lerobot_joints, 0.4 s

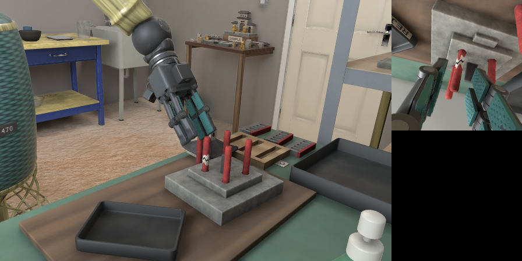R joints 157 -9 36 111 -73 -43 111, 719 77 137, 64 -22 -73, 33 94 0, 36. Torso joints 515. Camera 1028 -504 387, -44 83 -36, 87 48 5
{"j1.pos": 156.6, "j2.pos": -8.9, "j3.pos": 36.4, "j4.pos": 110.9, "j5.pos": -73.3, "j6.pos": -42.8, "j7.pos": 111.0, "grip.pos": 32, "t1.pos": 514.7}

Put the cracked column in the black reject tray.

{"j1.pos": 154.4, "j2.pos": -8.0, "j3.pos": 37.0, "j4.pos": 110.5, "j5.pos": -75.9, "j6.pos": -44.1, "j7.pos": 112.5, "grip.pos": 32, "t1.pos": 514.5}
